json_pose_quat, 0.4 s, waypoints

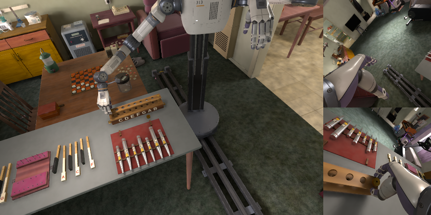R 435 -647 912, -1 0 -100, 100 5 -1, 37, tips 15 21 124, 23 73 126, 6 73 125, -10 40 66, -21 39 59. L 572 88 1417, 0 0 -100, -100 0 0, 96, tips 15 12 123, 21 -106 124, 4 -106 125, -13 -107 122, -28 -104 102. Base. Camera 1266 -224 1816, -67 -7 -74, 1 100 -10
{"right": {"position": [0.435, -0.647, 0.912], "rotation": [0.002, -0.690, -0.723, 0.004], "gripper": 0.037, "thumb": [0.015, 0.021, 0.124], "index": [0.023, 0.073, 0.126], "middle": [0.006, 0.073, 0.125], "ring": [-0.010, 0.040, 0.066], "little": [-0.021, 0.039, 0.059]}, "left": {"position": [0.572, 0.088, 1.417], "rotation": [0.000, 0.707, -0.707, 0.000], "gripper": 0.096, "thumb": [0.015, 0.012, 0.123], "index": [0.021, -0.106, 0.124], "middle": [0.004, -0.106, 0.125], "ring": [-0.013, -0.107, 0.122], "little": [-0.028, -0.104, 0.102]}, "base": [0.000, 0.000, 0.000]}

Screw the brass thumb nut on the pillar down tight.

{"right": {"position": [0.435, -0.649, 0.914], "rotation": [-0.001, -0.480, -0.878, 0.003], "gripper": 0.020, "thumb": [0.015, 0.030, 0.125], "index": [0.023, 0.064, 0.126], "middle": [0.006, 0.067, 0.125], "ring": [-0.009, 0.040, 0.066], "little": [-0.021, 0.039, 0.058]}, "left": {"position": [0.572, 0.088, 1.416]}}
